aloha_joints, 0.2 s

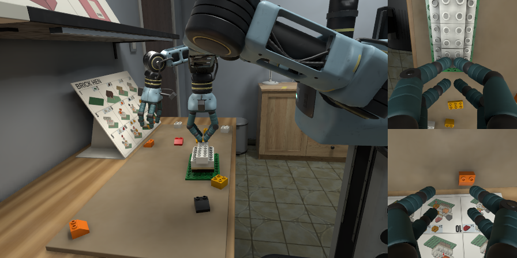R joints 109 17 -120 62 -69 71 130, 623 -127 900, 18 0 -98, 1 100 0, 46, tips 18 -31 131, 19 31 131, -19 31 131, -19 -31 131. L joints 117 18 -110 105 -68 74 86, 398 11 902, 0 0 -100, 99 12 0, 2, tips 18 9 131, 19 -9 131, -19 -10 131, -19 10 131. Torso joints 598. Base. Camera 285 691 1157, 19 -93 -32, -98 -19 -4
[2.038, 0.317, -1.922, 1.838, -1.186, 1.284, 1.508, 0.02, 0.018, 0.009, 0.131, 0.019, -0.009, 0.131, -0.019, -0.010, 0.131, -0.019, 0.010, 0.131, 1.911, 0.294, -2.086, 1.086, -1.198, 1.240, 2.268, 0.41, 0.018, -0.031, 0.131, 0.019, 0.031, 0.131, -0.019, 0.031, 0.131, -0.019, -0.031, 0.131, 0.598, 0.000, 0.000, 0.000]

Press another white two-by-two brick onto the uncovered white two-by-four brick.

[2.031, 0.316, -1.928, 1.839, -1.193, 1.275, 1.508, 0.05, 0.018, 0.011, 0.131, 0.019, -0.011, 0.131, -0.019, -0.010, 0.131, -0.019, 0.011, 0.131, 1.909, 0.292, -2.086, 1.081, -1.197, 1.241, 2.265, 0.41, 0.018, -0.031, 0.131, 0.019, 0.032, 0.131, -0.019, 0.031, 0.131, -0.019, -0.031, 0.131, 0.598, 0.000, 0.000, 0.000]
